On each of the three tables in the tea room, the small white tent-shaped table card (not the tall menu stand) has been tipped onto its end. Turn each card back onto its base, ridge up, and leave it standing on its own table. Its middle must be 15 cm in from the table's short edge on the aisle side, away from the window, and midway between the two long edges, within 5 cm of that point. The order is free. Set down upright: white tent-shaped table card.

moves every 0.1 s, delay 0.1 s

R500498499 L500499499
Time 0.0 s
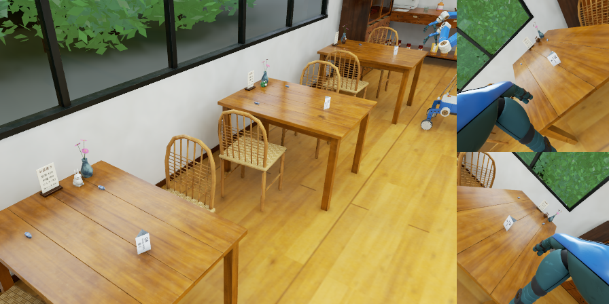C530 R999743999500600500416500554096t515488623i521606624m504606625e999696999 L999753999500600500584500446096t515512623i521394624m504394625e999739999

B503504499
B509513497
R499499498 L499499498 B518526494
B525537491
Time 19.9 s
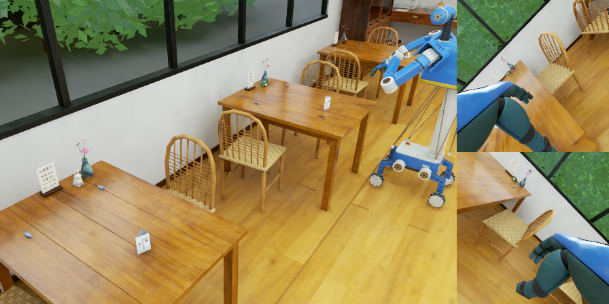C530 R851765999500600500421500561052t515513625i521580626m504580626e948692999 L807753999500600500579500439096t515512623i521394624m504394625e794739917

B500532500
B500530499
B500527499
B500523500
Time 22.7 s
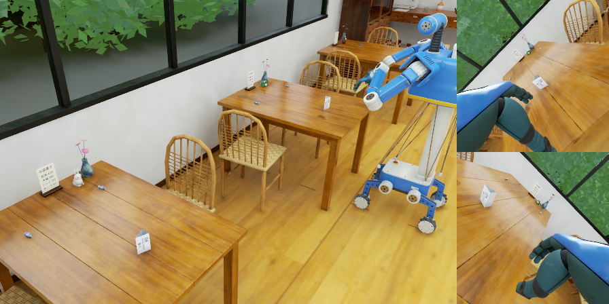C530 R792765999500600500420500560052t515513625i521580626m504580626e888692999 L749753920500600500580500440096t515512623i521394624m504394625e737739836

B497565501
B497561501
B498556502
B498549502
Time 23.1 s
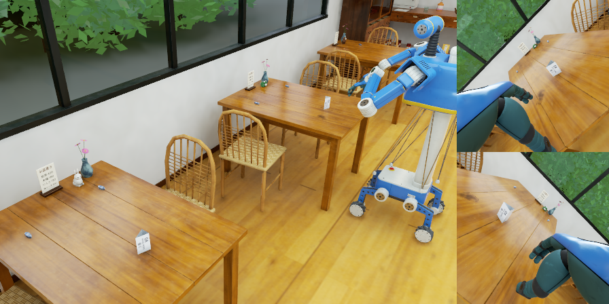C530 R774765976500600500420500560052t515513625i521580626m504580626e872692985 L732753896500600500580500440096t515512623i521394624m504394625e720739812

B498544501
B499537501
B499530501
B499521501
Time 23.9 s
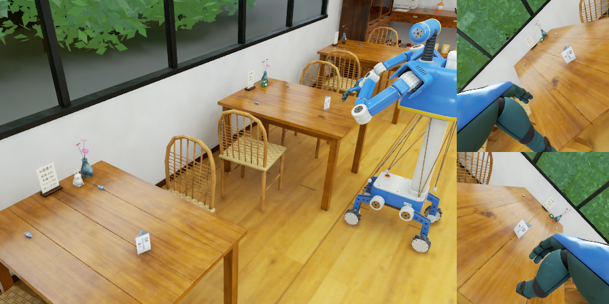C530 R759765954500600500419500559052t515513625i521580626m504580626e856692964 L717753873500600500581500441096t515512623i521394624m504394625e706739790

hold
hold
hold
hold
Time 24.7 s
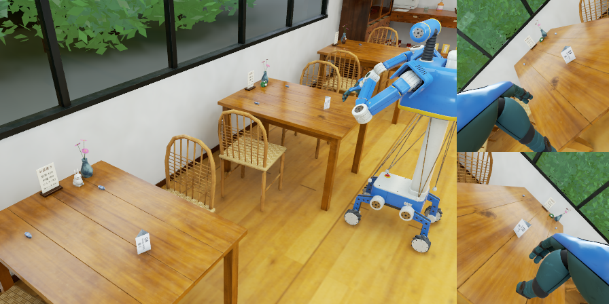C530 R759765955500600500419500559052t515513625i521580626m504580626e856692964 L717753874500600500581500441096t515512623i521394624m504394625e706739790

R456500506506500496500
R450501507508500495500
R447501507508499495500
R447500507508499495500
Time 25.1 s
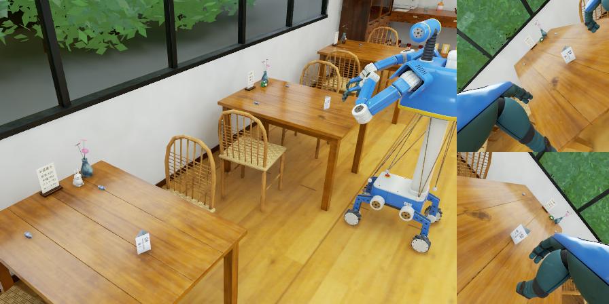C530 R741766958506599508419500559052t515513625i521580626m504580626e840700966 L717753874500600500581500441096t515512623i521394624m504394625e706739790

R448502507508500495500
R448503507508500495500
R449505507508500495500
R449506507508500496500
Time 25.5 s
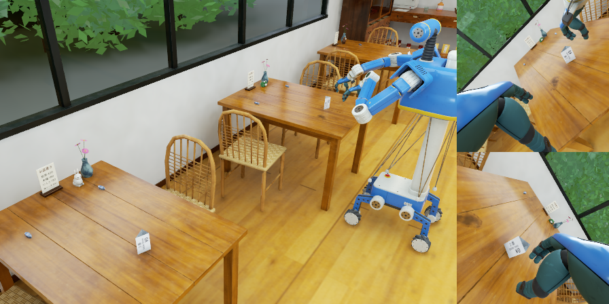C530 R721768962514597518419501559052t515513625i521580626m504580626e817705963 L717753874500600500581500441096t515512623i521394624m504394625e706739790

R449508507508499496500
R451509507508499496500
R459510506507499496500
R469510505505500497500
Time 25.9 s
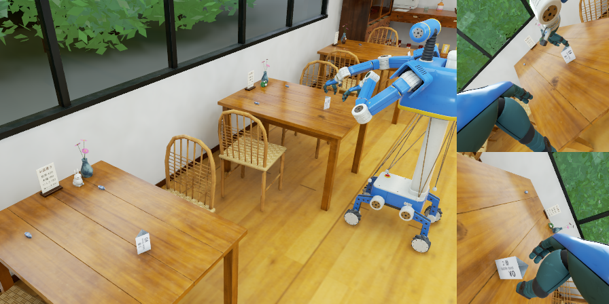C530 R701772966521594528419501558052t515513625i521580626m504580626e794707954 L717753874500600500581500441096t515512623i521394624m504394625e706739790

R483506503503500499500
hold
hold
R502498500
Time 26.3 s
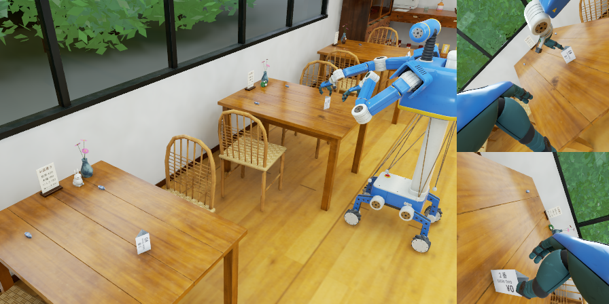C530 R694774967523592531419501558052t515513625i521580626m504580626e785708947 L717753874500600500581500441096t515512623i521394624m504394625e706739790

hold
hold
hold
R501499500
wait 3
R504513505504500498500
R507528509508501495500t500506500i500495500m500495500
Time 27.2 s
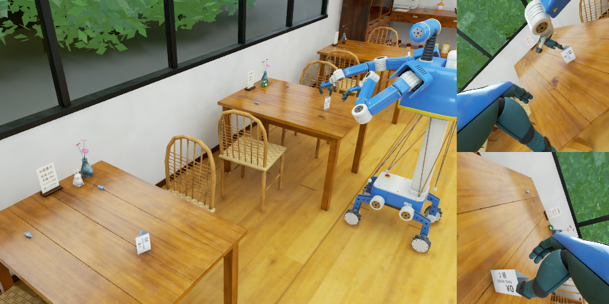C530 R695774967523592531419500558052t515513625i521580626m504580626e785709948 L717753874500600500581500441096t515512623i521394624m504394625e706739790

R510540512511501492500e484513481
R509541512512501492500i500495500m500495500e480509477
R508533511509501494500t500501500i500498500m500499500e483508479
R506523508505501497500t500504499i500496499m500498499e489508484
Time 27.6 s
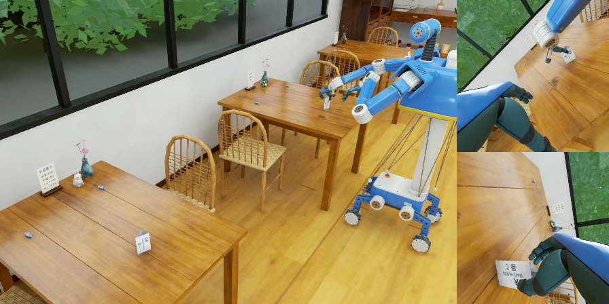C530 R698788972531585543419500559042t516518625i521576626m504575625e780713941 L717753874500600500581500441096t515512623i521394624m504394625e706739790

R504511504502500499500t500504500i500494500m500495500e495505491
R502504501t500505500
Ri500495500m500496500
Rt499504500i500494500m500495500
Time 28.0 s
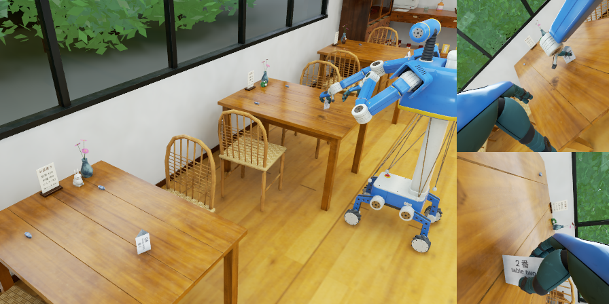C530 R699795974534582546420500559034t516522624i521570626m504571625e777715937 L717753874500600500581500441096t515512623i521394624m504394625e706739790

Rt499504500i500494500m500495500
Rt500502500i500494500m500498500
Rt500500499i500494500m500501500
Rt500502499i500498499m500498499
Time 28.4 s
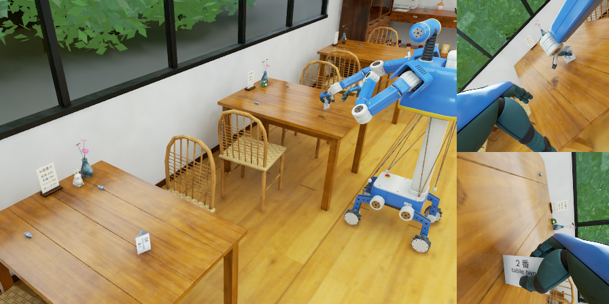C530 R699795974534582546420500559027t515524625i521564626m504568626e777715937 L717753874500600500581500441096t515512623i521394624m504394625e706739790

Rt500508499i500497499m500497499
Rt501512498i500495498m500495499
Rt501514497i500493498
hold
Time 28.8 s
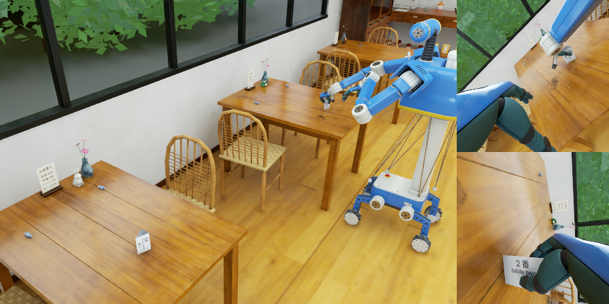C530 R699795974534582546420500559025t515525625i521563626m504568625e777715937 L717753874500600500581500441096t515512623i521394624m504394625e706739790

hold
R505490498496500503500t500511498m500495498
R509482496492500506500
R513480495487500509500
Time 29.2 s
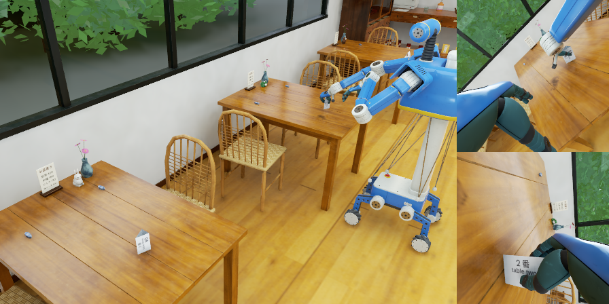C530 R700794974533583545419500559025t515526624i521563626m504568626e778714939 L717753874500600500581500441096t515512623i521394624m504394625e706739790

R515484494485500511500
R517488493484500512500
R517491492483500512500
R518493491483500512500
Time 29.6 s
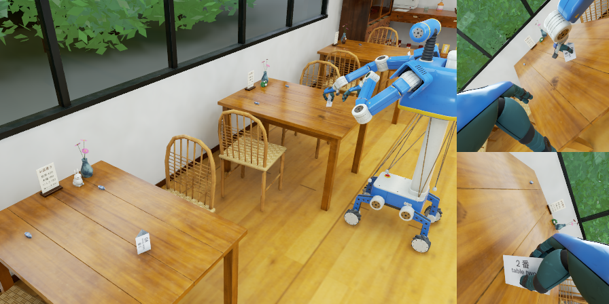C530 R704788971520594529419499559025t515525625i521562625m504567625e791708952 L717753874500600500581500441096t515512623i521394624m504394625e706739790

R518494491483501512500
R519496491483500512500
R518497491483500511500
R518499491484500511500
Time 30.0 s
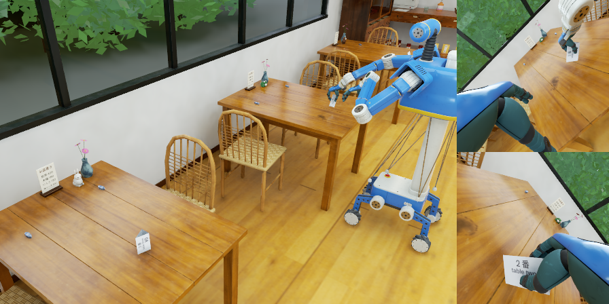C530 R711787966504600506420499560025t515525625i521562625m504567625e806707960 L717753874500600500581500441096t515512623i521394624m504394625e706739790

R518500491484500512500
R519501491483500512500
R518501491483500512500
R518503490483500512500
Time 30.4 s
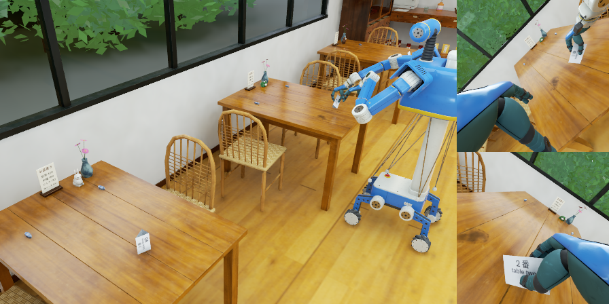C530 R717787962488598484420500560025t515525625i521562625m504567625e820708963 L717753874500600500581500441096t515512623i521394624m504394625e706739790

R517504490484500512500
R517505490484500511500
R516506491484500511500
R516508491484500512500
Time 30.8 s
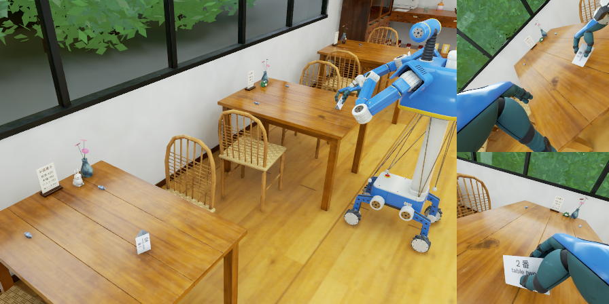C530 R723789958472589463420500560025t515525625i521562625m504567625e831710964 L717753874500600500581500441096t515512623i521394624m504394625e706739790

R516510491483500512500
R514511492484500512500
R512511495485501512500
R510515494486500510500
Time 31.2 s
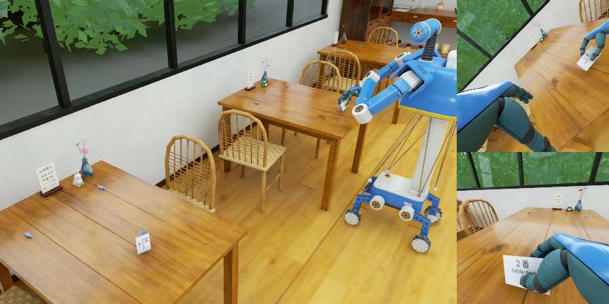C530 R728792954459572445420500560025t515525625i521562625m504567625e832706965 L717753874500600500581500441096t515512623i521394624m504394625e706739790

R508515495488500508500
R505510496493499505500
hold
R500499499500500500500
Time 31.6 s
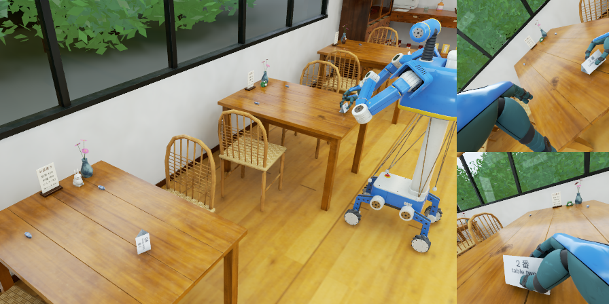C530 R731798952451557434420500560025t515525625i521562625m504567625e827709964 L717753874500600500581500441096t515512623i521394624m504394625e706739790

hold
hold
R501503499501500501500
R501508499502500502500
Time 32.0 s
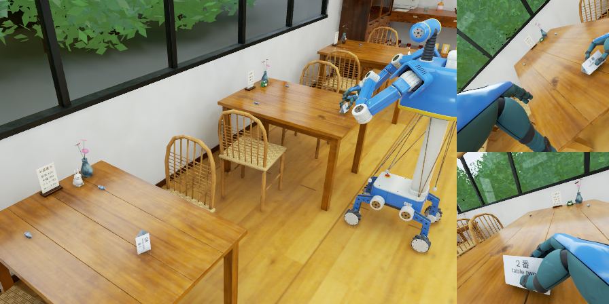C530 R731798952451557434420500560025t515525625i521562625m504567625e827709964 L717753874500600500581500441096t515512623i521394624m504394625e706739790

R501510498502500502500
R500508498501500502500t501509498i500495499m500496499
R500504498t500503500i500498500m500499500
R500501500t500499500i500501500m500501500
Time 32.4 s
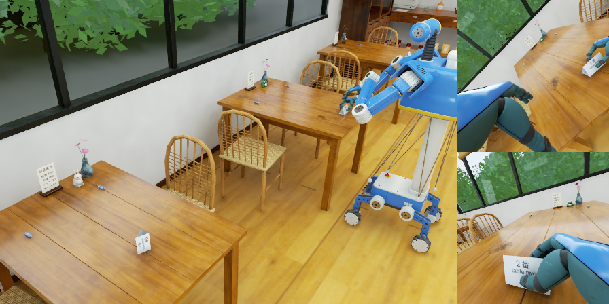C530 R731802952450557435420497560025t515525625i521562626m504567625e826713963 L717753874500600500581500441096t515512623i521394624m504394625e706739790

Rt500497500i500503500m500503500
Rt500495500i500505500m500505500
Rt500487499i500518499m500514499
Rt500490500i500515500m500510500
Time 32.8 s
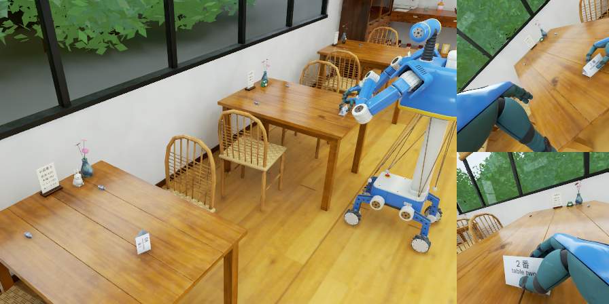C530 R731802952450557435420497560031t515522625i521565626m504570626e826714962 L717753874500600500581500441096t515512623i521394624m504394625e706739790

hold
Rt500499500i500503500m500501500
R500497499
R501488499
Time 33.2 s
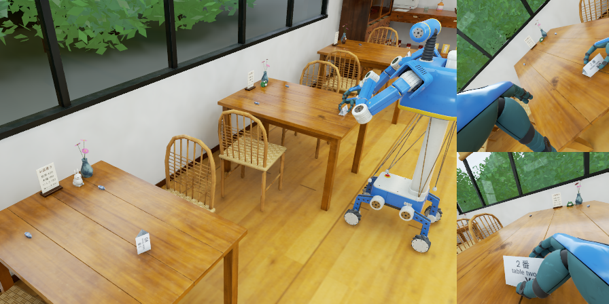C530 R731802952450557435420497560053t515513625i521580626m504580625e826714962 L717753874500600500581500441096t515512623i521394624m504394625e706739790

R502477499501500499500
R504469500506500496500
R505466499510500493500
R506473498510500493500
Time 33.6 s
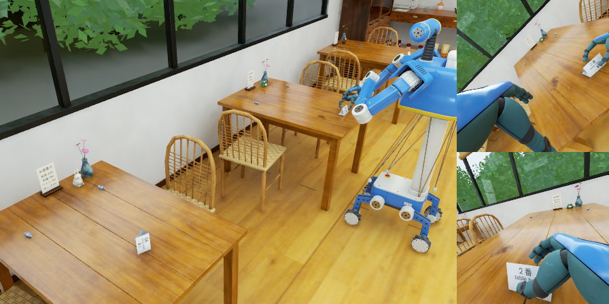C530 R732796952451560437420497560052t515513624i521580626m504580625e830708964 L717753874500600500581500441096t515512623i521394624m504394625e706739790

R505482496508500494500
R503488495506500495500
R503488496505499496500
R505488498505499496500e528527489
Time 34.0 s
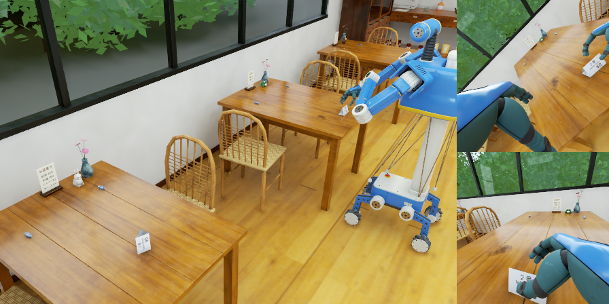C530 R734788952457571445420498560052t515513624i521580626m504580625e841707964 L717753874500600500581500441096t515512623i521394624m504394625e706739790

R507484499508500495500e527523489
R511478499512501491500e524512492
R513472500515501489500e517496498
R516472500516501488500
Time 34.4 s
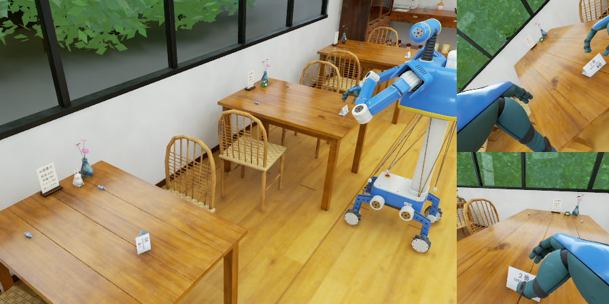C530 R737783952464580452419498559052t515513624i521580626m504580625e852715960 L717753874500600500581500441096t515512623i521394624m504394625e706739790

R519475499517500488500
R520477499517500488500
R522479498516500488500
R523481498516500488500
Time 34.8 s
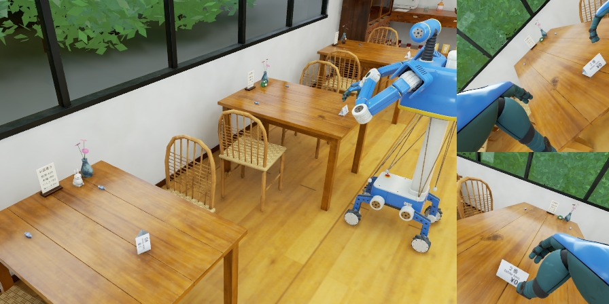C530 R745773953478594473419498559052t515513624i521580626m504580625e856709961 L717753874500600500581500441096t515512623i521394624m504394625e706739790

R524483498516500487500
R524485498516500487500
R520487498513500489500
R512493498
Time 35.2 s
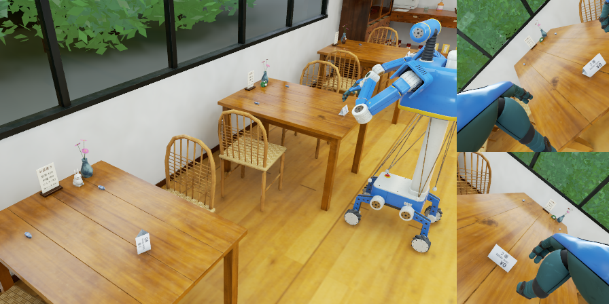C530 R755767953495600494419499559052t515513624i521580626m504580625e857702962 L717753874500600500581500441096t515512623i521394624m504394625e706739790

R504497499502500498500
hold
R500499499
hold
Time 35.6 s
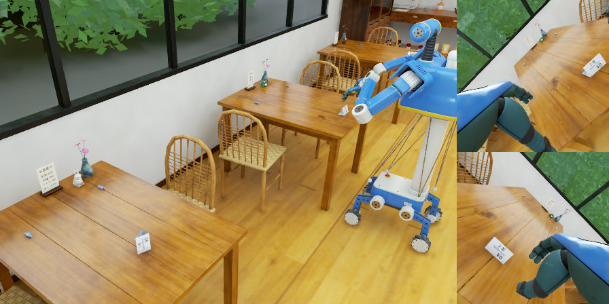C530 R758766953500600500419500559052t515513624i521580626m504580625e857700963 L717753874500600500581500441096t515512623i521394624m504394625e706739790

B500502500
B500504500
B500508500
B500511500
B500515500
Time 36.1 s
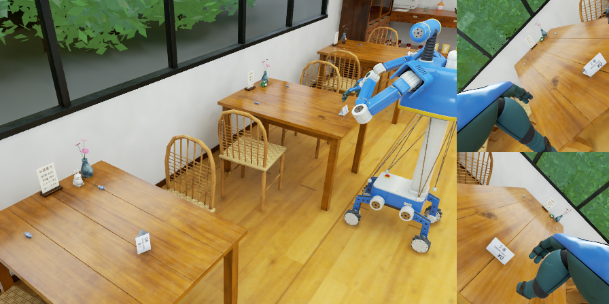C530 R757766952500600500419500559052t515513624i521580626m504580625e856701961 L717753873500600500581500441096t515512623i521394624m504394625e705739788

B500518500
B500521499
B500524499
B500527500
